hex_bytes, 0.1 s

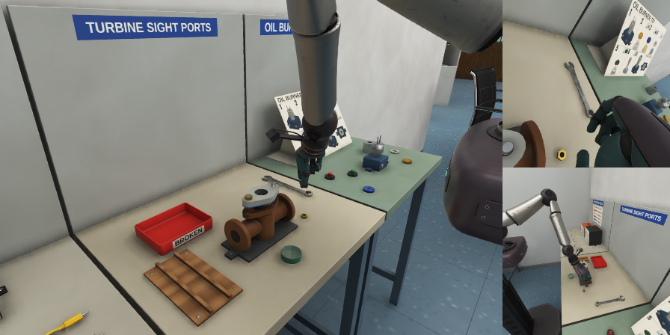R 136 389 775, 0 100 0, 4 0 100, 14, tips 17 26 107, 17 68 108, 7 43 74, -10 40 66, -22 39 60. Base. Camera 505, -1 40 92, 100 1 0

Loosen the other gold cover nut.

87673876D7FD7FFA55D9A800800800800800800800800800800800800800800800800800800
